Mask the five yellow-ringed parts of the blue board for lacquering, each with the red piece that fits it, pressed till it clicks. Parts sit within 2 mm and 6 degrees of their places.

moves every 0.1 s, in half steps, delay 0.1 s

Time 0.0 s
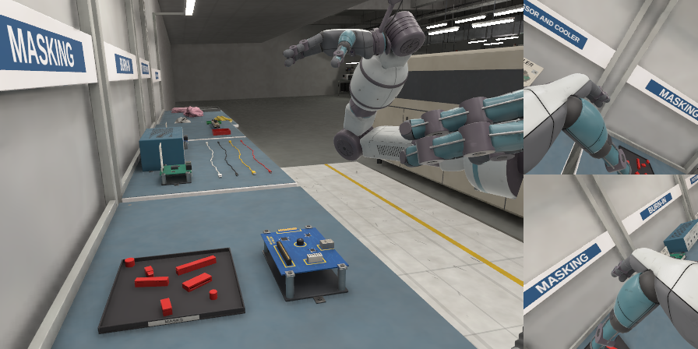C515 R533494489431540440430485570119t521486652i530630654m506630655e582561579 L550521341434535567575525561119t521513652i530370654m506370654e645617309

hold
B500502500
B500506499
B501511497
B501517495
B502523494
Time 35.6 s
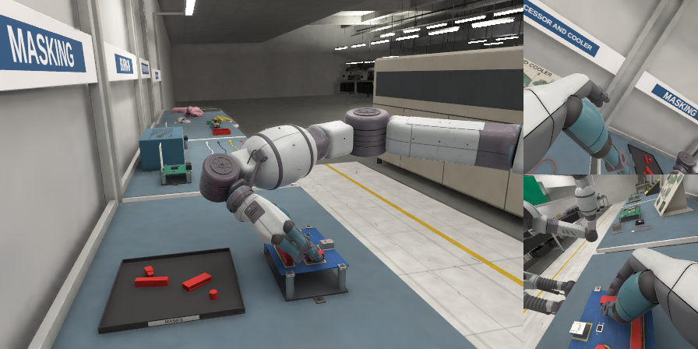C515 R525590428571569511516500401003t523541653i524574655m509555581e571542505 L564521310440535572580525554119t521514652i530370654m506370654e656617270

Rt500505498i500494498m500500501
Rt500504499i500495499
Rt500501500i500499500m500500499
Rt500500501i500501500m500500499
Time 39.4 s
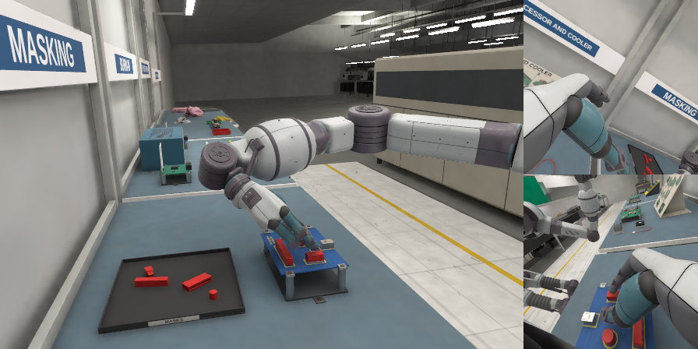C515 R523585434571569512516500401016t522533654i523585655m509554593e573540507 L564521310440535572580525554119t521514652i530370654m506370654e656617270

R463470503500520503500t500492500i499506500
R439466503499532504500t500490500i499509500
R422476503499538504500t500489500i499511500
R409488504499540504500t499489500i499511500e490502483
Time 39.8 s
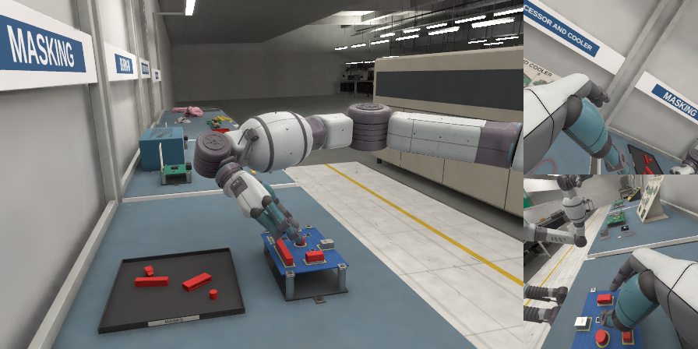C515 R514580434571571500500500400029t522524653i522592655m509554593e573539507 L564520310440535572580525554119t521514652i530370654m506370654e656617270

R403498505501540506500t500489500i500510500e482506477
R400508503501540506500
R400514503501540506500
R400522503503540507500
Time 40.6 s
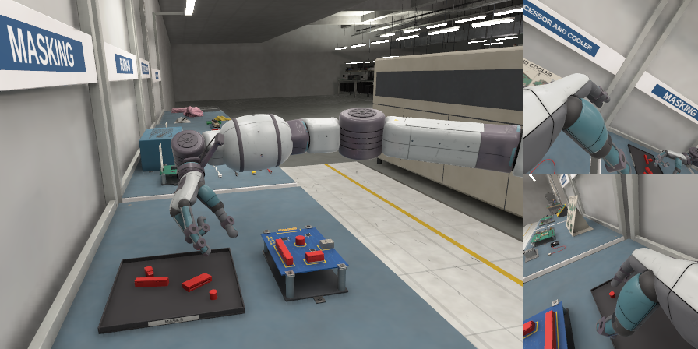C515 R472587434555575463443500417047t522511653i522604655m509554593e564542493 L564521310440535572580525554119t521514652i530370654m506370654e656617270

R433552497504534505500
R456550496502526504500
R475542497500516503500
R488526499500508503500
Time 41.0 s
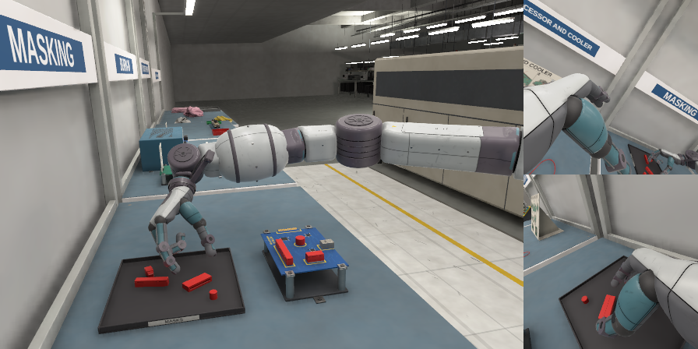C515 R462596434547576455430501428047t522511653i522604655m509554593e563545490 L564521310440535572580525554119t521514652i530370654m506370654e656617270

R496512499
hold
hold
R503512495
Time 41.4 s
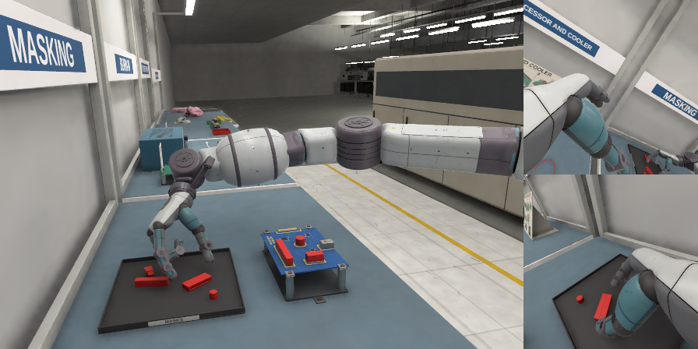C515 R461598433545577454429500430047t522511653i522604655m509554593e563546491 L564521310440535572580525554119t521514652i530370654m506370654e656617270

R509524491
R509530491
R507524493t500504500i500499500
R506518495t500507500i500496500
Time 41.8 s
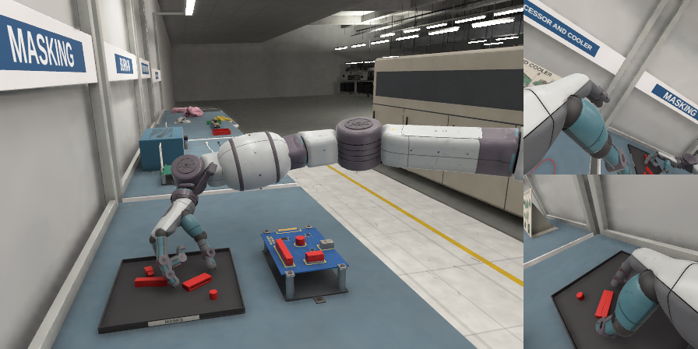C515 R462603432545577454429500430046t522512653i522604655m509554593e564548493 L564521310440535572580525554119t521514652i530370654m506370654e656617270

R505514496
Rt500505500i500496500
Ri499495500
Rt499504500
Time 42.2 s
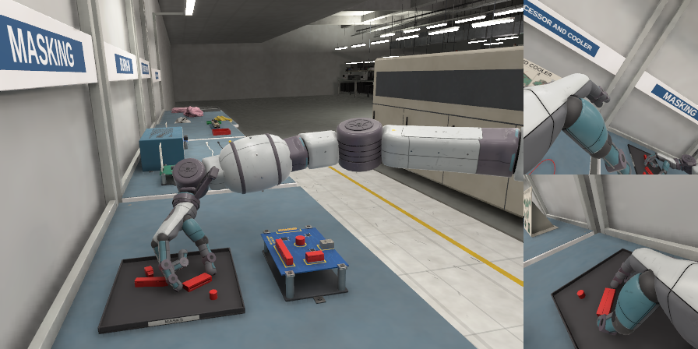C515 R463604431545577454429500430038t522518653i522600655m509554593e564548493 L564521310440535572580525554119t521514652i530370654m506370654e656617270

Ri500495500
Rt499504500i500495500
Ri500494500
Rt499502499i500497499m500500499
Rt499505499i500494499m500500497
R500502503t499507499i500493499m500499496
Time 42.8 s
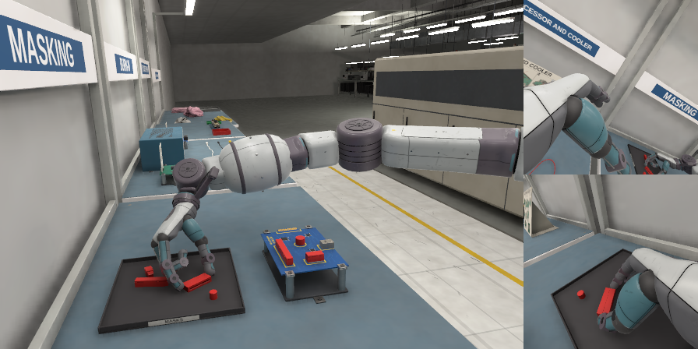C515 R463604431545577454429500430035t522520653i522597655m509554593e564548493 L564521310440535572580525554119t521514652i530370654m506370654e656617270

R505484506500502500500m500500496
R512464514500506500500t500507499i501493499m500500496
R529442532500512500500m500500496
R546432549500518500500
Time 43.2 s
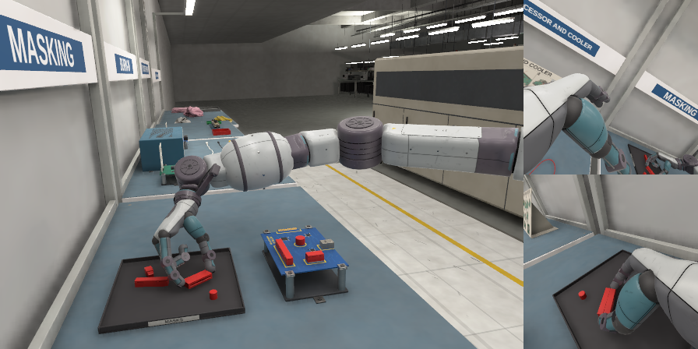C515 R464601432544577453427500431034t521521653i521596654m509554588e566546497 L563521310440535573580525554119t521514652i530370654m506370654e656617270

R560438564500520500500m500500496
R565448571498522499500
R569458573498522499500m500500496
R570466574498520499500
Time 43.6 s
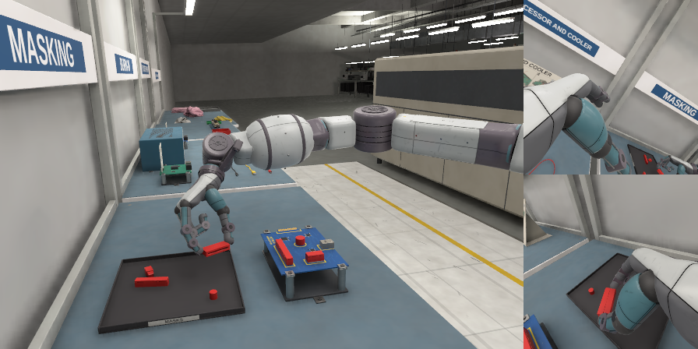C515 R476587446536577447417500444034t522521653i522596654m509554583e587542524 L564521310440534573580525554119t521514652i530370654m506370654e656618270

R573474576500520500500m500501497
R575480577500520500500
R578488577498522499500
R576496576498522499500t501507500m500501499e608546566
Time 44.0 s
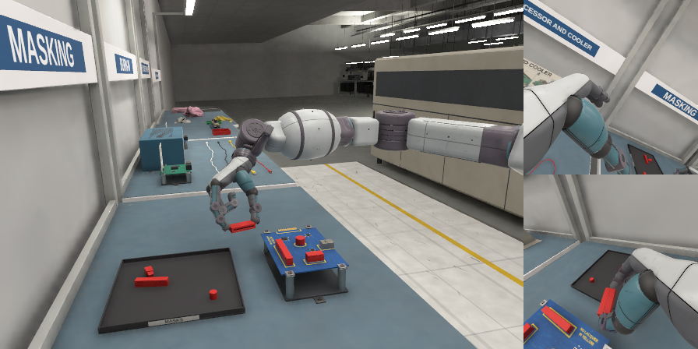C515 R489583459528577443411500455034t522521653i522596654m509555580e603547537 L564521310440534573580525554119t521514652i530370654m506370654e656618270

R577508574498522499500e612542557
R575516570500520500500
R569530558500520500500
R556538542498516499500
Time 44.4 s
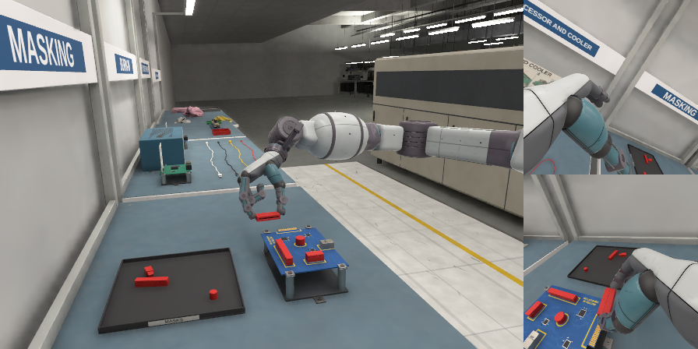C515 R506584475517577439404499472035t522520653i522596654m509556579e631559551 L564521310440535573580525554119t521514652i530370654m506370654e656617270

R538542522500512497500
R521538505
R510526497
hold
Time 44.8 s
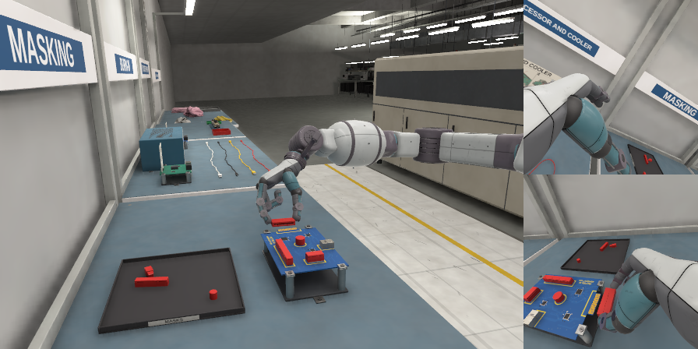C515 R513591479513577437402500479035t522520653i522596654m509556579e639562553 L564521310440535572580525554119t521514652i530370654m506370654e656617270

R500500500500500500500
hold
hold
R501500496500500497500
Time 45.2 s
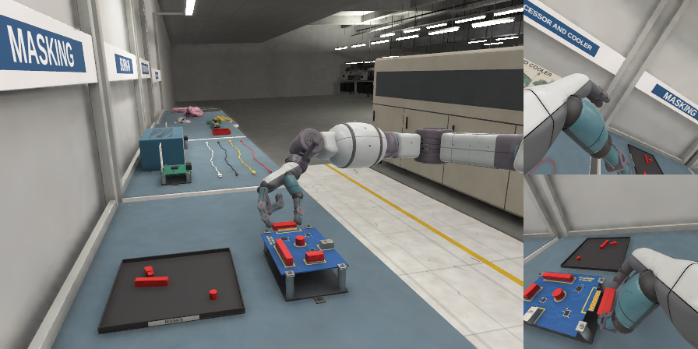C515 R513592479513577437402500479035t522520653i522596654m509556579e639563553 L564521310440535572580525554119t521514652i530370654m506370654e656617270

R502498494501500496500
R503498492501500496500
R503498492
R501500491
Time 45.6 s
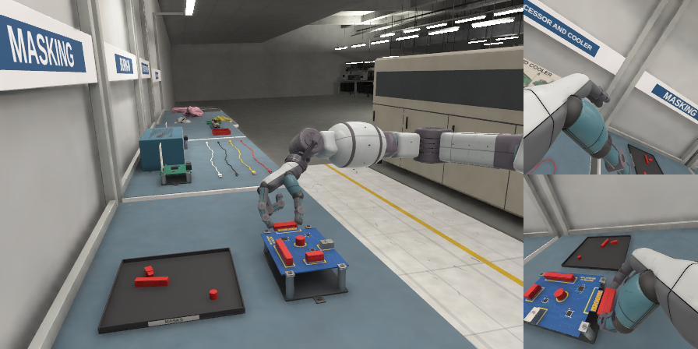C515 R514592478515577438402502479035t522520653i522596654m509556579e638562553 L564521310440535572580525554119t521514652i530370654m506370654e656617270

R501500491
R501500491t502508499i500494500
R502500490
R504500488
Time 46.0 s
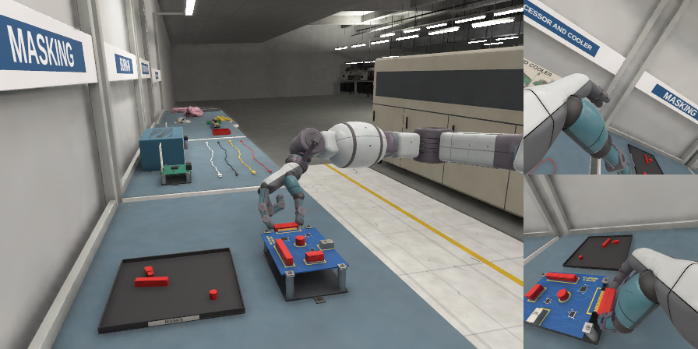C515 R514592476515577438402503479035t522521653i521596655m509556579e638562553 L564521310440535572580525554119t521514652i530370654m506370654e656617270

R504500488
hold
R500500497
hold
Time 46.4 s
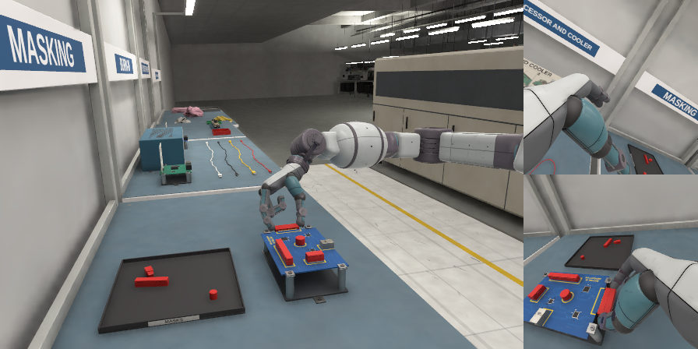C515 R515592474515577438402502479034t522521653i521596655m509556579e638562553 L564521310440535572580525554119t521514652i530370654m506370654e656617270

hold
Rt500503500i500496500
Rt500501500i500501500
Rt500499500
Ri500501500
Rt500499500i500501500
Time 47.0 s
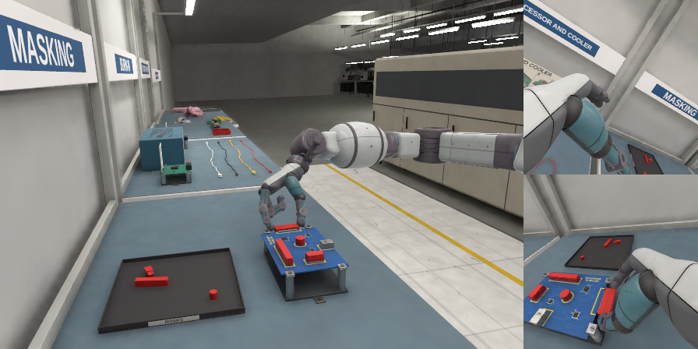C515 R515592474515577438402502479037t522520653i521598655m509556579e638562553 L564521310440535572580525554119t521514652i530370654m506370654e656617270

Ri500501500
Rt501495500i500504500
Rt500496500
Rt500496500m500500501
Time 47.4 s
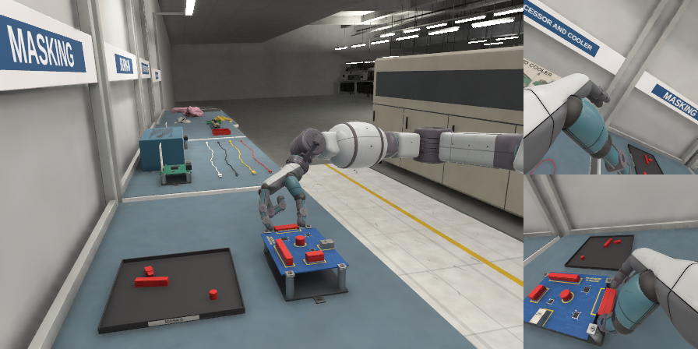C515 R515592474515577438402502479039t522518653i521600655m509556579e638562553 L564521310440535572580525554119t521514652i530370654m506370654e656617270

Rt500496500
R500500503t499493500i500502500m500499505
R498500506t499489500i500504500m500500507
R501500513t499488500m500500507e502494501
R502502521t499495500m500500507
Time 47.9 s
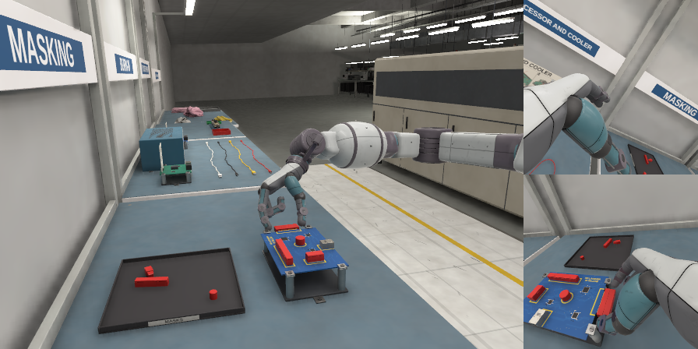C515 R514592475515577438402503479049t522510653i521604655m509555585e638562553 L564521310440535572580525554119t521514652i530370654m506370654e656617270

R509502529t500501500m500499506
R521502529t500503500m500499505
R530504526
R538504519
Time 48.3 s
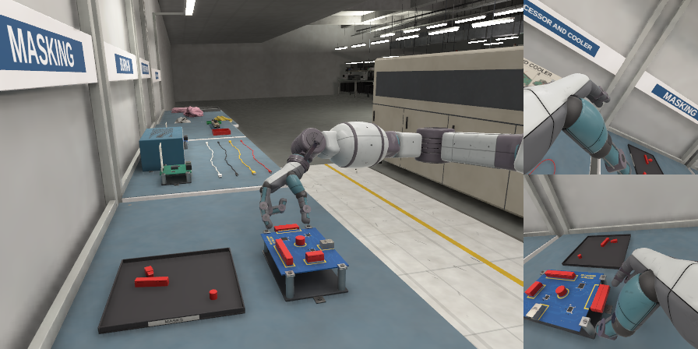C515 R516593480515577438402502479051t521509653i521605655m509554592e641562554 L563521310440535572580525554119t521514652i530370654m506370654e656617270

R540504509
R537504499
R529502491
R515502489e510496502
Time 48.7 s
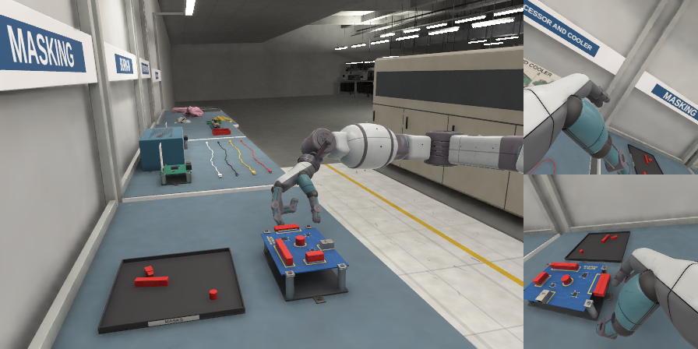C515 R524593482515577438402502480050t521509653i521605655m509554593e649566555 L564521310440535573580525554119t521514652i530370654m506370654e656617270

R505500486e503490502
R503500482
R504500481i501501500
R506500477i502501500
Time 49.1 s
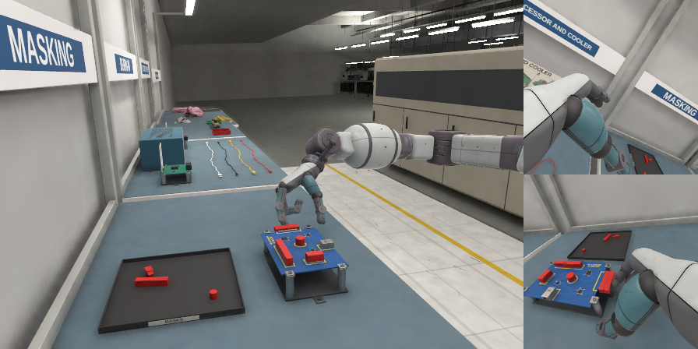C515 R526594480514577438402502481050t521510653i520606655m509554593e651565556 L563521310441535573580525554119t521514652i530370654m506370654e656617270

R506500475
R505500472
R505500469i503499501
R505500469
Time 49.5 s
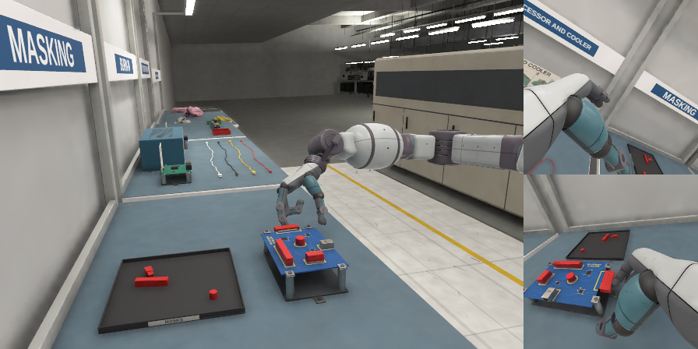C515 R527594480512577438401502483050t521510653i520607654m509554593e652564556 L563520311441535572580525554119t521514652i530370654m506370654e656617270

R503500478
R499502492i504499501
R495502507
R493502517
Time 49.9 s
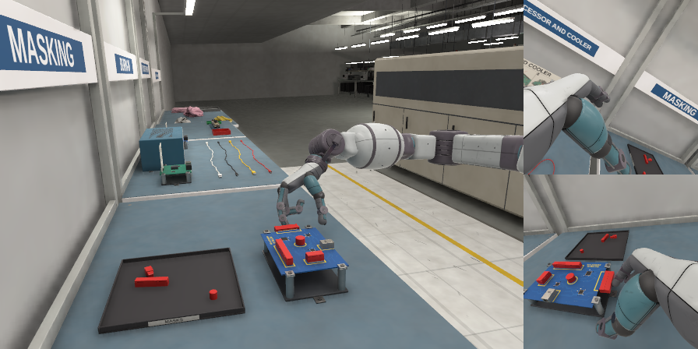C515 R526593480512577438401502483049t521510653i520605655m509554593e651565555 L564520310440535572580525554119t521514652i530370654m506370654e656617270

R493500520
Ri501501500
Ri498501500
Ri498501499
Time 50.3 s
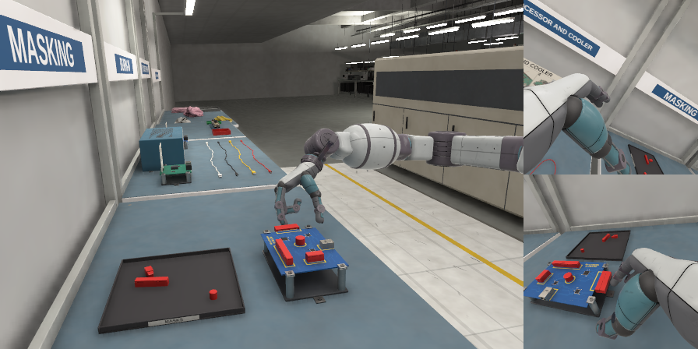C515 R525594482515577438402503480049t521510653i524605655m509554593e650566555 L564521309440535572580525554119t521514652i530370654m506370654e656617270

R500500500
hold
R497498500t500501500i500498500
R477480501504498501500t500505500i500494500
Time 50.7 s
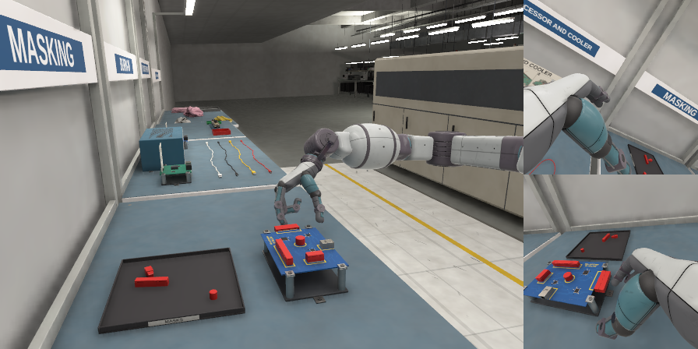C515 R525593483515577438402502479050t521510653i522606654m509554593e650566555 L564521310440535572580525554119t521514652i530370654m506370654e656617270

R453460497508494503500t500508500i500491500
R424460483510492502500t500510500i500490500e411460484
R403472468512490504500t500511500i500490500e391450474
R394486457514490505500t500510500i501490500
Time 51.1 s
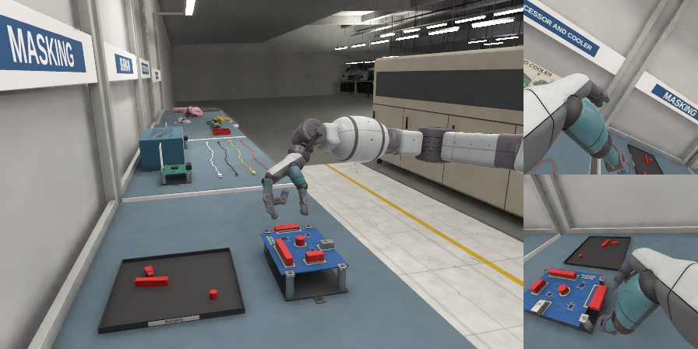C515 R515587481517580442403502476036t521519653i522595654m509554593e641562554 L564521310440535572580525554119t521514652i530370654m506370654e656617270

R393492454514492505500t500509500i501489501
R394498452513492506500t500509500i500496500
R394500452511492505500t500503500i500496500
R394504449511492505500t500504500
